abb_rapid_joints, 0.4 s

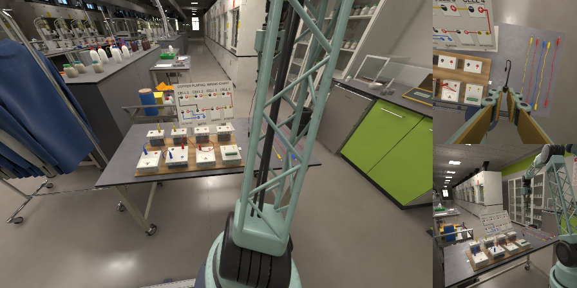R joints 66 19 88 0 73 -21, 319 -656 396, 0 0 -100, -71 -71 0, 12. Torso joints 25. Base. Camera 31 141 645, 46 -62 -63, -80 -60 0
MoveAbsJ [66.2,19.1,88.4,-0.2,72.6,-21.1], vmax, fine, tool0;
g_MoveTo 12.4;
Set_torso [24.7];
Set_base [0.0,0.0,0.0];

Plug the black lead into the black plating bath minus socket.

MoveAbsJ [66.2,18.9,87.3,-0.2,73.9,-21.1], vmax, fine, tool0;
g_MoveTo 0.0;
Set_base [0.1,0.2,0.0];
